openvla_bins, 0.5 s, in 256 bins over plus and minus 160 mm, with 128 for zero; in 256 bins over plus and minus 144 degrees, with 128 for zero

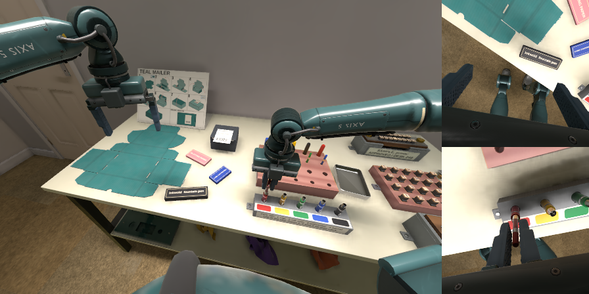R 141 113 488, 0 77 64, 98 13 -16, 12. L -226 -49 423, 0 77 64, 98 -12 14, 110. Base. Camera 513, 0 -77 -64

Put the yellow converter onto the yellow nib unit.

128 119 121 128 128 128 53 128 128 128 128 128 128 255 128 128 128
